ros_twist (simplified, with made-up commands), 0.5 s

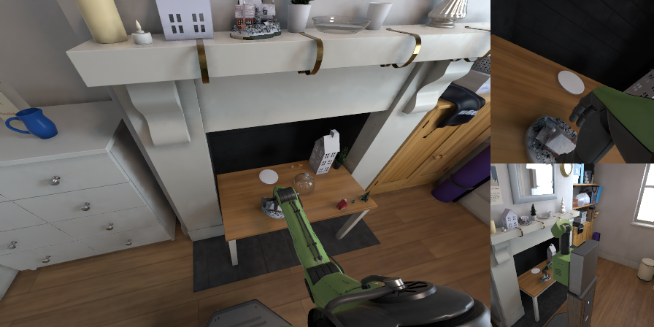R 556 -283 85, -1 3 -100, 93 -38 -2, 54, tips 15 12 124, 21 81 125, 4 81 126, -13 82 121. Base. Head -14 45. Camera 129 -20 833, 69 -17 -70, -25 -97 0

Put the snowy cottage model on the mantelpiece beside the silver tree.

twist: {linear: {x: -0.001, y: 0.001, z: -0.080}, angular: {x: 0.03, y: -0.01, z: -0.02}}
gripper: {position: 0.054}
thumb: {thumb_x: 0.000, thumb_y: 0.000, thumb_z: 0.000}
index: {index_x: 0.000, index_y: 0.000, index_z: 0.000}
middle: {middle_x: 0.000, middle_y: 0.000, middle_z: 0.000}
ring: {ring_x: 0.000, ring_y: 0.000, ring_z: 0.000}
cmd_vel: {linear: {x: 0.000, y: 0.000}, angular: {z: 0.000}}
head: {pan: 0.00, tilt: 0.00}
